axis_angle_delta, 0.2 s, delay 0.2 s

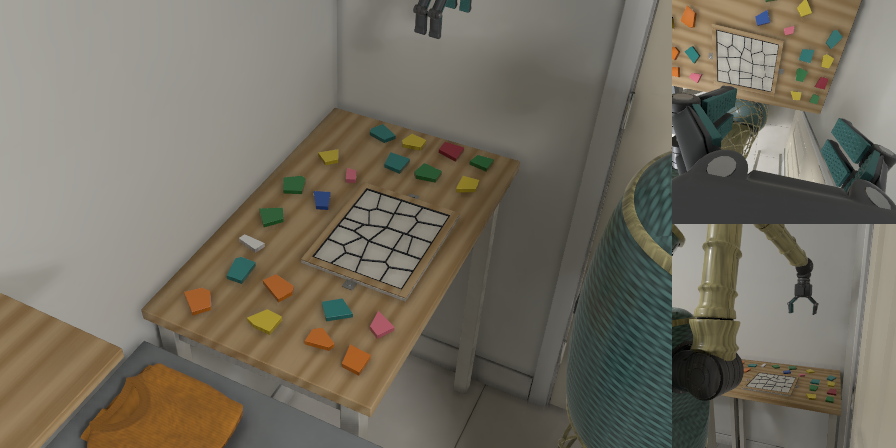R 638 -320 432, 0 0 -100, 0 -100 0, 112. Base. Camera 28 978 1173, 41 -63 -66, -84 -55 -1

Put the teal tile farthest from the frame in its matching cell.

position: 1.8 -0.9 -1.9; rotation: 0.01 0.01 -1.00 3.0; gripper: 7.4
base: 0.0 0.0 0.0
